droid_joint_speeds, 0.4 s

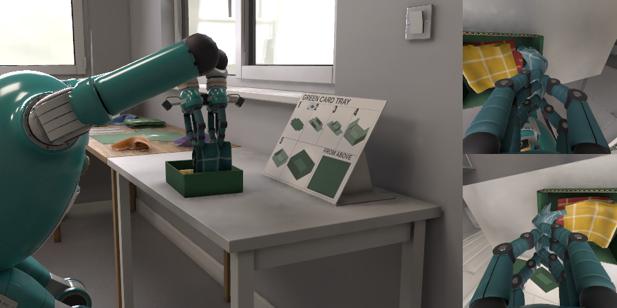R joints 145 44 -87 100 107 -103 -6, 472 -55 147, 8 -32 -94, 1 95 -32, 0, tips 0 -7 145, 12 7 146, -12 5 147. L joints 133 44 -74 83 -67 82 -23, 529 -55 148, -8 -32 -94, -2 -95 32, 0, tips 0 8 146, 12 -4 147, -12 -4 147. Torso joints 272. Base. Camera 8 -1454 365, 37 92 -17, 93 -37 -1

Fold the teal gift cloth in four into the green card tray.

[-0.04, -0.02, -0.02, 0.02, -0.04, 0.04, 0.03, 1.00, 0.000, 0.000, 0.000, 0.000, 0.000, 0.000, 0.000, 0.000, 0.000, -0.04, 0.01, -0.01, 0.03, -0.03, -0.04, 0.00, 1.00, 0.000, 0.000, 0.000, 0.000, 0.000, 0.000, 0.000, 0.000, 0.000, 0.000, 0.000, 0.000, 0.000]
